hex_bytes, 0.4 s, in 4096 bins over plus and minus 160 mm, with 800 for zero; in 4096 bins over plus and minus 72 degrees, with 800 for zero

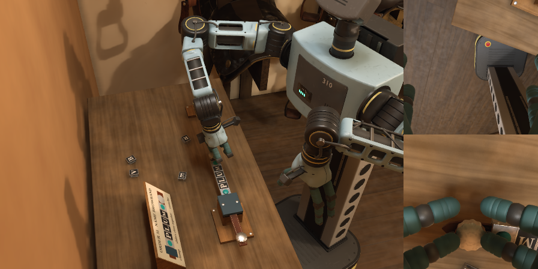R 43 1007 944, 18 98 8, 38 0 -92, 15, tips 19 -16 109, 19 15 109, -19 16 110, -19 -17 110. L 232 802 613, 0 100 0, -54 0 84, 112, tips 19 66 131, 19 -66 131, -19 -66 131, -19 66 131. Base. Camera 1071, -1 70 72, 100 1 0

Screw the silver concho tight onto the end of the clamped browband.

8037FD7FF8048027F7CE08007C28058008458078008407FF8007CE7FE800800800800800800000800800800800800800800800800800800800800800800
